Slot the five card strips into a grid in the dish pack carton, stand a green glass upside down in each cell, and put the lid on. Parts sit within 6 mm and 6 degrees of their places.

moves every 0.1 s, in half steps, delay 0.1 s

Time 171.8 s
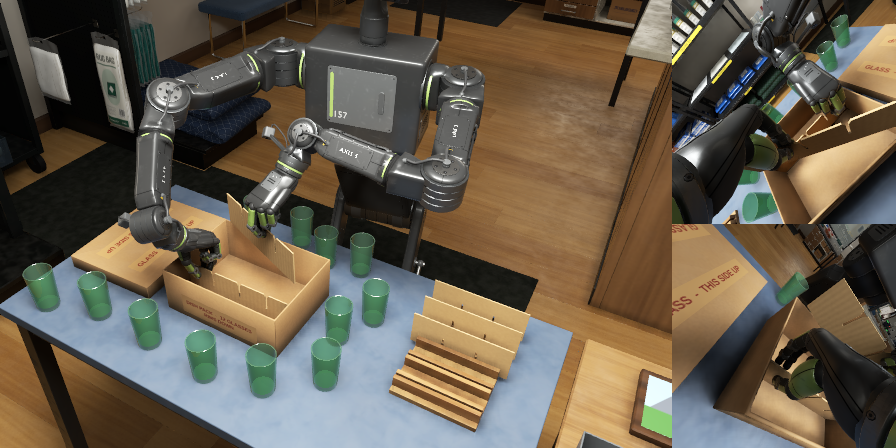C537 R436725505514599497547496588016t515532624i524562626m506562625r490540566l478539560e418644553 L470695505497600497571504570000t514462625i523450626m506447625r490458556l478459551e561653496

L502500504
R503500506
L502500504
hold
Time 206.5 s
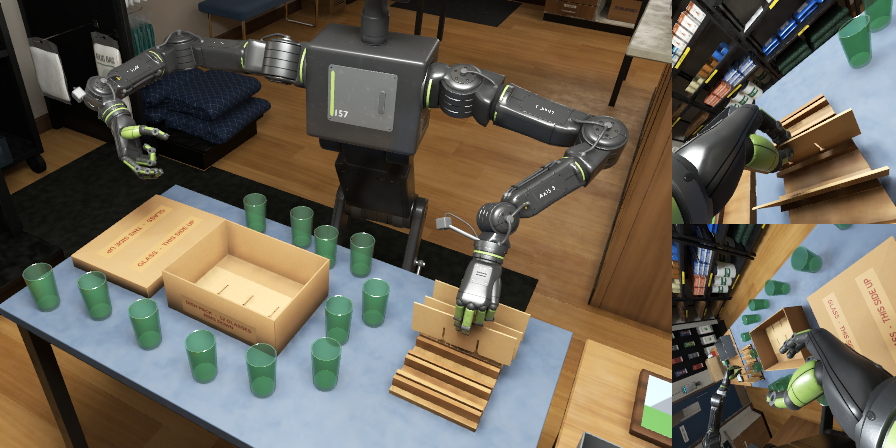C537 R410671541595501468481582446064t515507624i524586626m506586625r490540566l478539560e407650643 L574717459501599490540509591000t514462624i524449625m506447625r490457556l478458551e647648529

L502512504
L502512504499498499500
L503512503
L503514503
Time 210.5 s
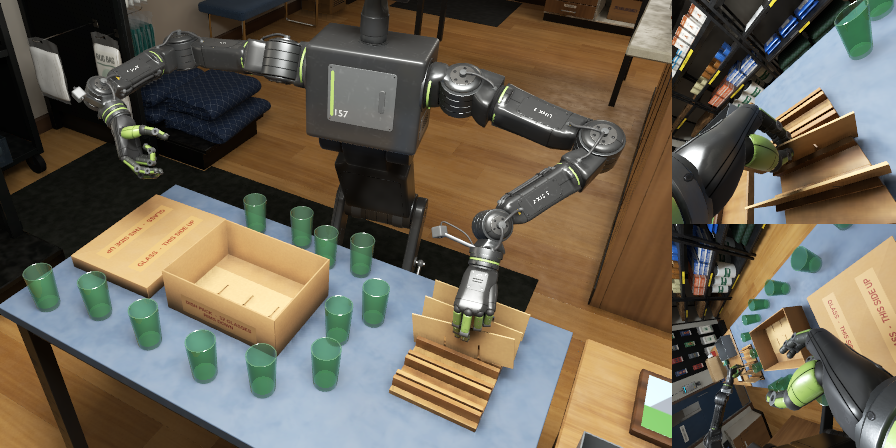C537 R410671541595501468481582446064t515507624i524586626m506586625r490540566l478539560e407650643 L574721459504599489540509591000t515462624i524449625m506447625r490457556l478458551e646650528

hold
hold
hold
L506498503502500504500
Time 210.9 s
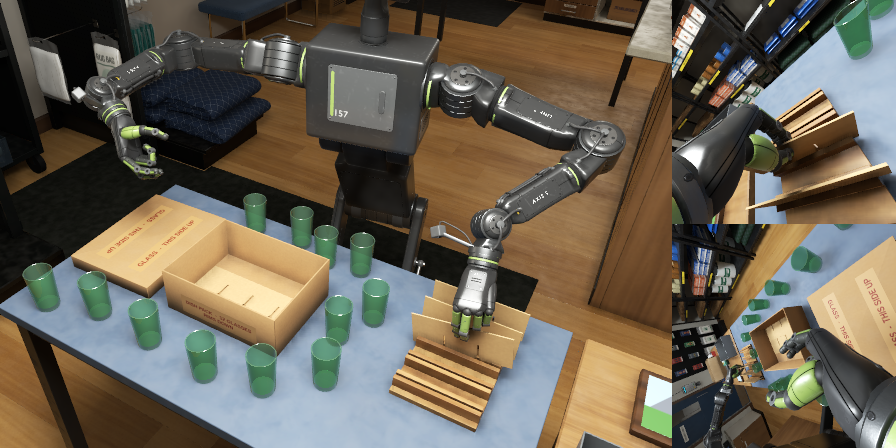C537 R410671541595501468481582446064t515507624i524586626m506586625r490540566l478539560e407650643 L574721459504599489540509591000t515462624i524449625m506447625r490457556l478458551e646650528

L506492503503500506500
L504484501504500507500
L504480501503500508500
L504482501502500507500
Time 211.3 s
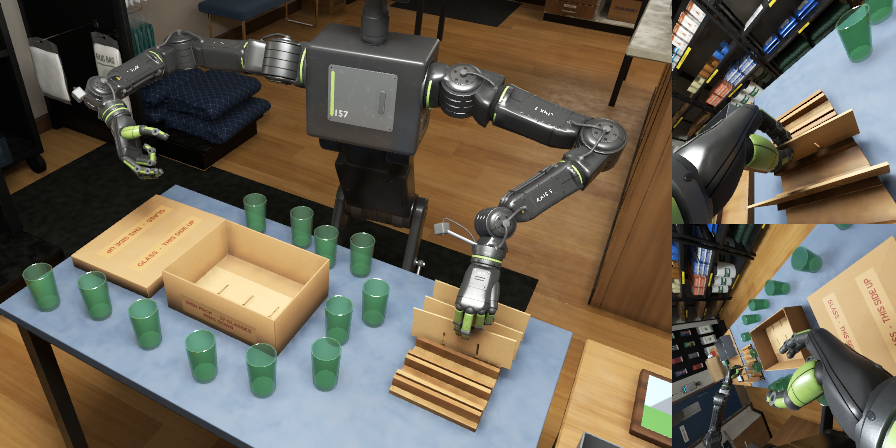C537 R410671541595501468481582446064t515507624i524586626m506586625r490540566l478539560e407650643 L574719459501600491539508592000t515462624i524449625m506447625r490457556l478458551e647648529

L503488503502500504500
hold
L503500503501500501500
hold
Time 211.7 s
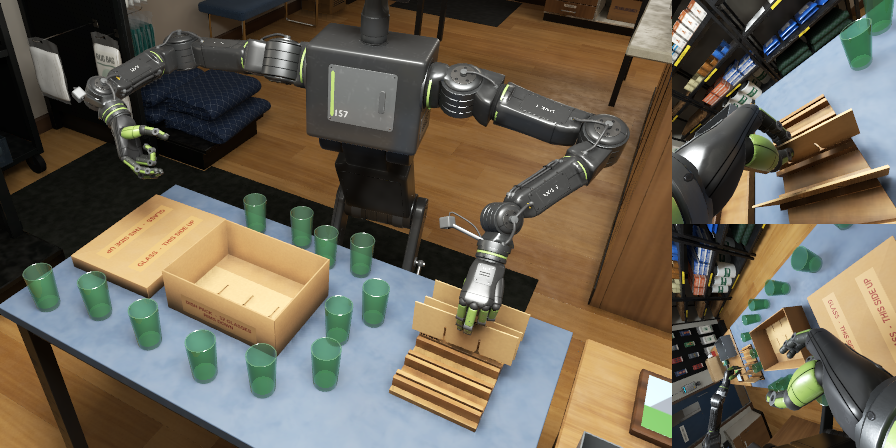C537 R410671541595501468481582446064t515507624i524586626m506586625r490540566l478539560e407650643 L575716459497600492539508592000t515462624i524449625m506447625r490457556l478458551e648647531

hold
L502502504
L500504503499500499500
L499506501497500494500
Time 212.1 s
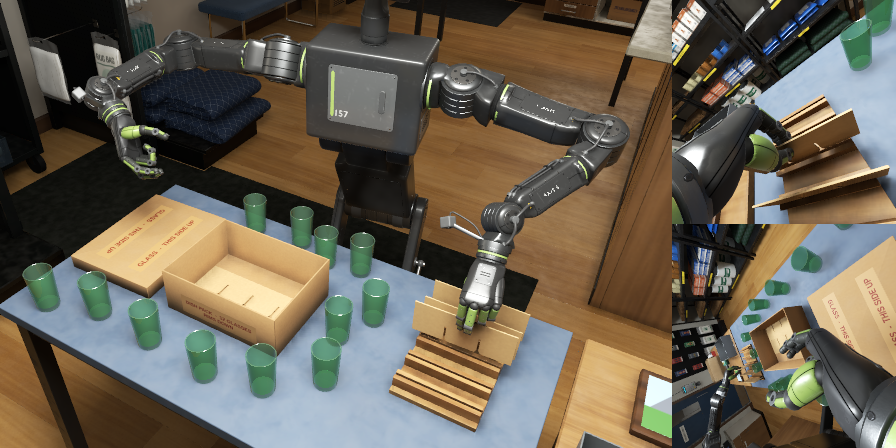C537 R410671541595501468481582446064t515507624i524586626m506586625r490540566l478539560e407650643 L575716459497600492539508592000t515462624i524449625m506447625r490457556l478458551e648647531

L497506503496500493500
L496506502496502493500
L499510501497502494500
L500512503
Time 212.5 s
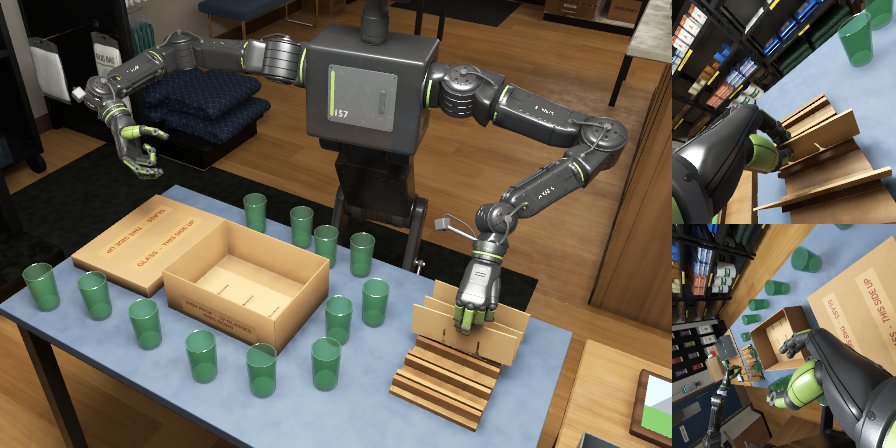C537 R410671541595501468481582446064t515507624i524586626m506586625r490540566l478539560e407650643 L574717459502599490540509591000t515462624i524449625m506447625r490457556l478458551e647648529

L502514504
L503514503
L503512503
L502512504
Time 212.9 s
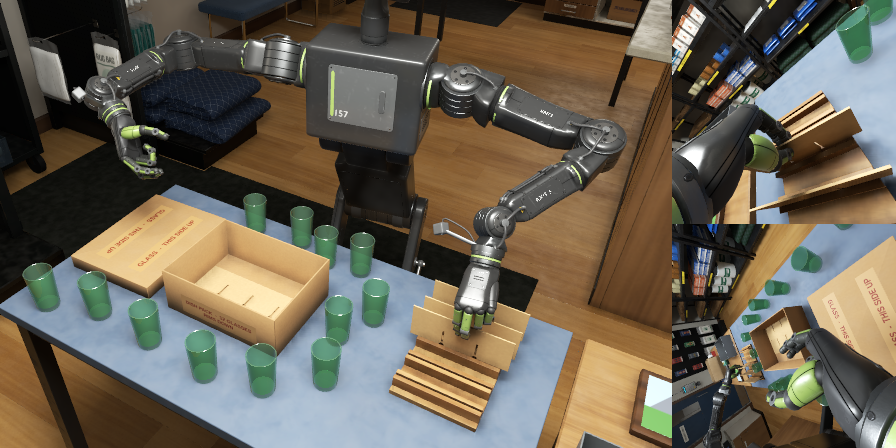C537 R410671541595501468481582446064t515507624i524586626m506586625r490540566l478539560e407650643 L574720459502599489540509591000t515462624i524449625m506447625r490457556l478458551e647649528

L502514504
L502500504
hold
hold
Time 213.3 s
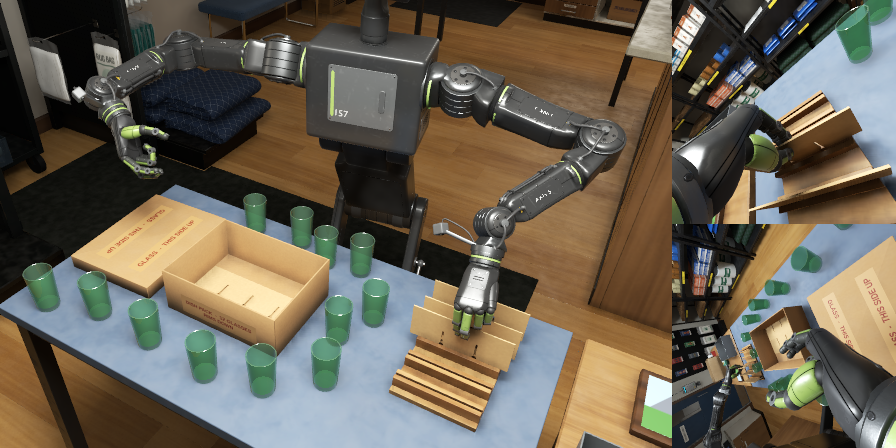C537 R410671541595501468481582446064t515507624i524586626m506586625r490540566l478539560e407650643 L574719459502599489540509591000t515462624i524449625m506447625r490457556l478458551e647649528

hold
hold
hold
L503498503
